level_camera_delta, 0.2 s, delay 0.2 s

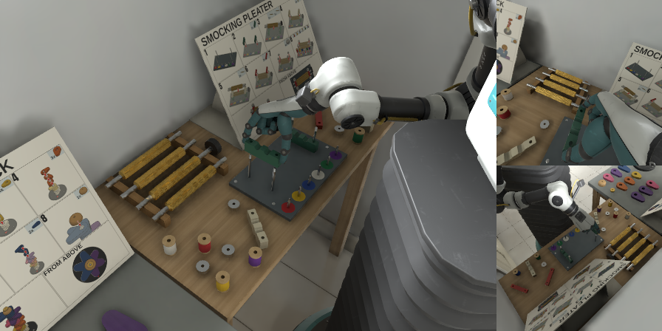R 57 661 708, -22 93 -30, -81 0 59, 59, tips 15 -4 124, 15 96 125, 6 45 62, -10 43 56, -22 41 51. Base. Camera 789, 2 71 70, 100 -3 0

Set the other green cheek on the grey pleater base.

R501505502500503500485t501523501i501478501m500499501r500499500l501500501 B500500500
